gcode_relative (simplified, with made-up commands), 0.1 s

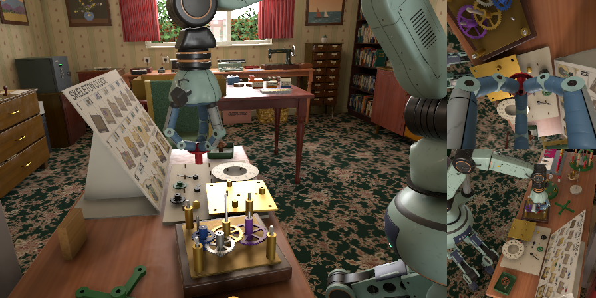R 435 300 162, 0 0 -100, 93 -37 0, 8, tips 0 -12 132, 10 6 132, -10 6 132. Base. Camera 200 816 360, 32 -89 -33, -94 -33 -2

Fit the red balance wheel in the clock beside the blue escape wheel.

G91 G1 X-7.6 Y20.6 Z-3.9 A-0.2 B-0.1 C0.8 S0.0
